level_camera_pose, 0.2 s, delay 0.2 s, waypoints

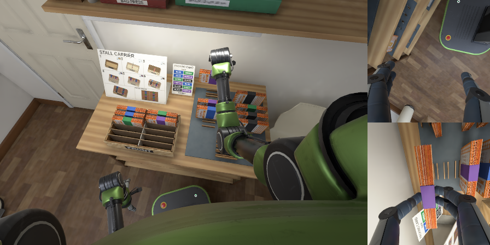R 175 674 670, 4 97 22, -20 22 -96, 20, tips 0 -20 145, 12 18 146, -12 18 146. L -278 918 59, -6 98 16, 35 17 -92, 126, tips 0 75 145, 12 -74 147, -12 -74 147. Base. Head -15 62. Camera 904, 0 89 47, 100 0 0
R544668417504597522480522404020t500500500i500500500m500500500 L430729265494598516535517408126t500500500i500500500m500500500 B500500500 E500500

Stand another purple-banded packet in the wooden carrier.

R520665404504598519481520404006t500510497i500493498m500492497 L430729265493598517535518408126 E501500
